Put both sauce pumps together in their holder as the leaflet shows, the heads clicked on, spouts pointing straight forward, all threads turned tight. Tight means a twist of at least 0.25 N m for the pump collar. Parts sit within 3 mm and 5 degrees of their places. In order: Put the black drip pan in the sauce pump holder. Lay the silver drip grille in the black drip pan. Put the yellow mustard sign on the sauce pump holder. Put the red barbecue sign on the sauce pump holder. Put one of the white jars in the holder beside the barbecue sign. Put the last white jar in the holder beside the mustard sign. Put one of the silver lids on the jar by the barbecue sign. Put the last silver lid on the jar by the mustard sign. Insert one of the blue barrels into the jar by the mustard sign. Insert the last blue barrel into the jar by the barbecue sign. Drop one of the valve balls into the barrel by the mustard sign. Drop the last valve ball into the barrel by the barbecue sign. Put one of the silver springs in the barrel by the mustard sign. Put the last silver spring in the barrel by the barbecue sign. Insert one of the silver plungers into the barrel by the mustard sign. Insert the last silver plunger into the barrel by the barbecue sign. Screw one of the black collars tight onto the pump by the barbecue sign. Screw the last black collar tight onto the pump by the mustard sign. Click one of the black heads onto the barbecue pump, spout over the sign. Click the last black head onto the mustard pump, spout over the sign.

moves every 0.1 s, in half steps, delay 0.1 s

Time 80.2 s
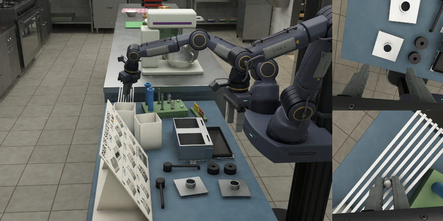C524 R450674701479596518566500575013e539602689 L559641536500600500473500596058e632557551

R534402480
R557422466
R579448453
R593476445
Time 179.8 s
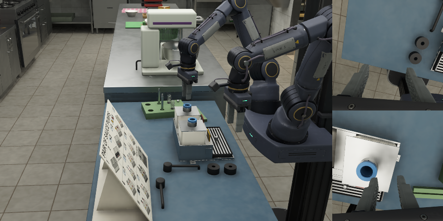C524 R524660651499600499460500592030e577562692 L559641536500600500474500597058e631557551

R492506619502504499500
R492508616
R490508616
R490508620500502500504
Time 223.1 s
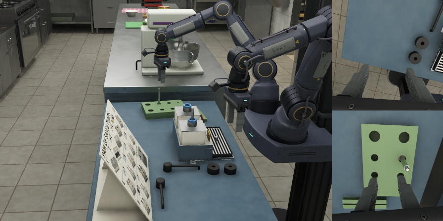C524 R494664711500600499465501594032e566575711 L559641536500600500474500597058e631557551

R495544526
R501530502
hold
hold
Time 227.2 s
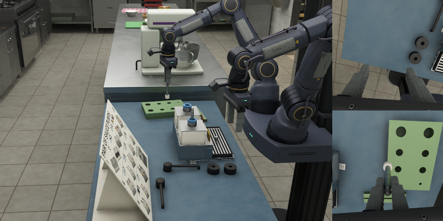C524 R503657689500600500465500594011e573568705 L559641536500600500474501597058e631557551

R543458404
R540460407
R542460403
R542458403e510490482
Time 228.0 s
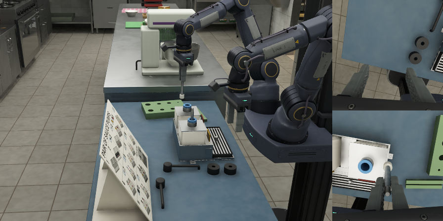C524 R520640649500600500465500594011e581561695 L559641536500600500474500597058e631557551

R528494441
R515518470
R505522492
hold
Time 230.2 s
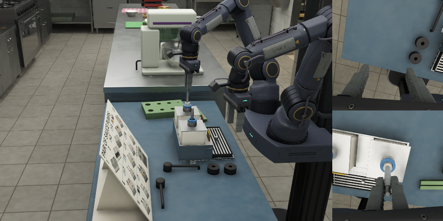C524 R525645639499600499465500594011e579561690 L559641536500600500474500597058e631557551

hold
R503522501
R503546501
R501562502
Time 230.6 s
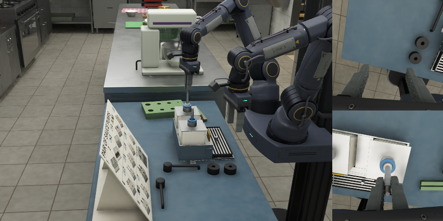C524 R525648639499600500465500594011e578561690 L559641536500600500474500597058e631557551

R501562502
R501548502500500500500
R504532502
R501514502
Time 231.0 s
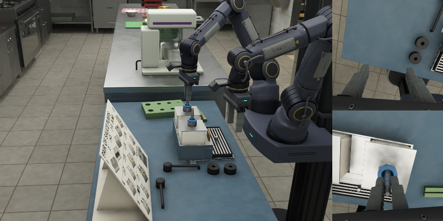C524 R525659639499600500465500594011e574563688 L559641536500600500474500597058e631557551

hold
hold
R503500501
R503500501500500500515
hold
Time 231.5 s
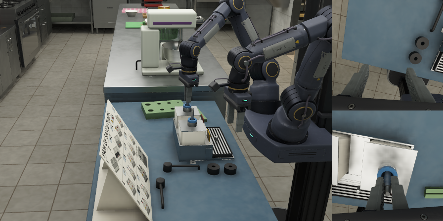C524 R525661639500600500465500594011e573564688 L559641536500600500474500597058e631557551

hold
hold
hold
hold
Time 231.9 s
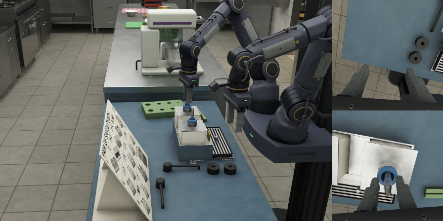C524 R525661639500600500465500594026e573564688 L559641536500600500474500597058e631557551

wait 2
R501470502 L504520514500502500503
R502442508500500500504 L507544528500504500505
R509432532500504500500 L512568544500506500500
R518446561500510500510 L514578550501508502507
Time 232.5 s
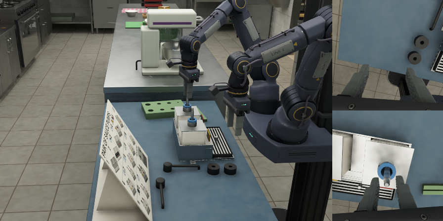C524 R525653640499600500465500594026e575562689 L559647540500600500476500597058e630557551

R524464591500516500500 L511584554501508502500
R528478606500520500515 L511586554500508500500
R531486614500522500500 L511586554500508500500
R530488617500520500506 L513586553500508500504
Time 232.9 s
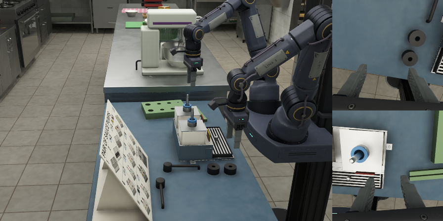C524 R530647658499600500476500597041e588558699 L561665550500600500481500598065e623557551

R530486617500520500500 L514588555500508500500
R531486614502520499505 L513586553499508503500
R530488613502520499500 L511582549499508503500
R531488614502520499506 L510578548501508502503
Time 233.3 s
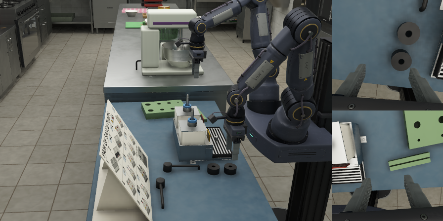C524 R536644682499600500491500600052e603557707 L564684561500600499487500599069e608558551

R529488608502520499500 L508560537
R529488604502518499500 L509544527500504500500
R524488588500516500500 L506522515
R519490563500512500500
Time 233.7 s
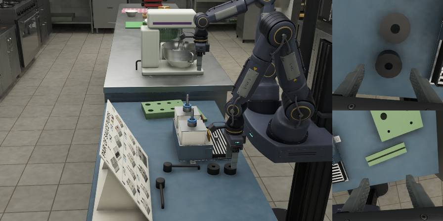C524 R541642704500600500504500600058e614557709 L565695568500600499491501600072e590563556

R510494533
R504498511502502499503 L502500499
hold
hold
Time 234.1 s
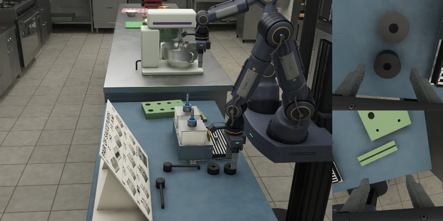C524 R543641711500600500508500600059e617557709 L565696569500600500491500600072e589563557

hold
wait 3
R501500497
hold
hold
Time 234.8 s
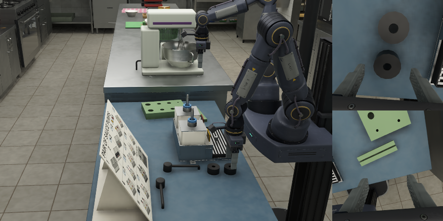C524 R543641710500600500508500600061e617557709 L565696569500600500491500600072e588563557

hold
L500518500
L499536498
R502498499 L499544498
L502540499
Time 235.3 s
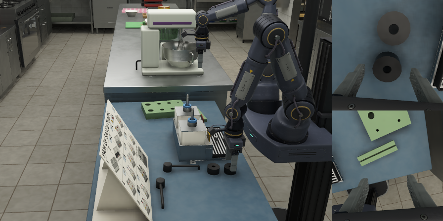C524 R543641710500600500508500600061e617557709 L565699569500600500491500600072e584565559

L503524501
hold
hold
L502498499500500500462
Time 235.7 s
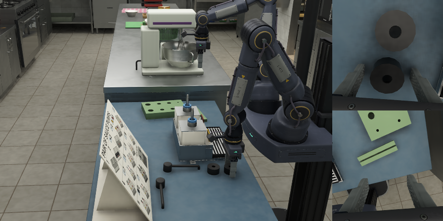C524 R543641710500600500508500600061e617557709 L565705569500600500491500600072e576569562

hold
hold
hold
hold
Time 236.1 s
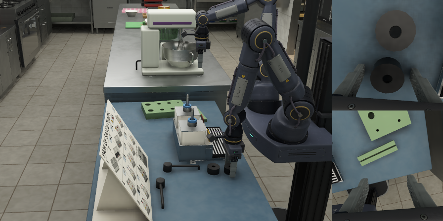C524 R543641710500600500508500600061e617557709 L565705568500600500491500600072e577569562

hold
hold
hold
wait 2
L502470499
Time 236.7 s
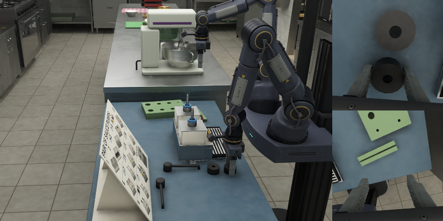C524 R543641710500600500508500600061e617557709 L565705568500600500491500600048e577569562

L503440501
L503414501
L500406504
L491404517
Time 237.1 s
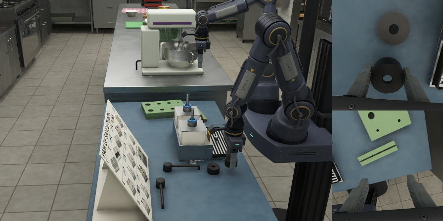C524 R543641710500600500508500600061e617557709 L565695569500600499491501600048e590563557

L480404533
L469416553
L459428571
L454442583
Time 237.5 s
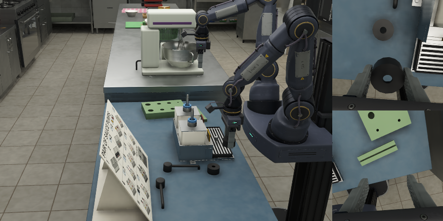C524 R543641710500600500508500600061e617557709 L561676575500600499491501600048e608557555

L451452590
L449456593
L449458591
L449456591
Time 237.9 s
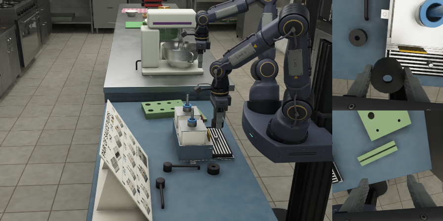C524 R543641710500600500508500600061e617557709 L551665593500600499491501600048e602557560

L451456590
L451458590
L449458591
L450458588
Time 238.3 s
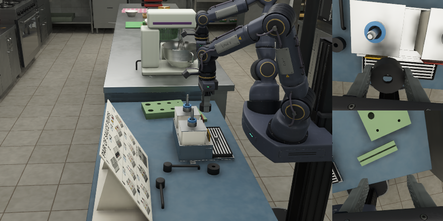C524 R543641710500600500508500600061e617557709 L540656612500600499491501600048e593559569

L450456588
L450458588
L455466580
L468492556
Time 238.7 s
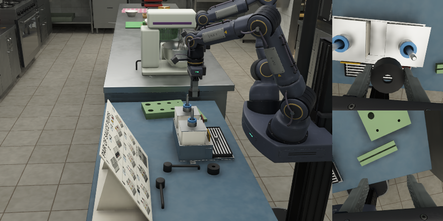C524 R543641710500600500508500600061e617557709 L529647631501600499491501600048e584562581

L483518531501492502500
L496520509501454502500
L500508500501412502500
L502498499501388502500
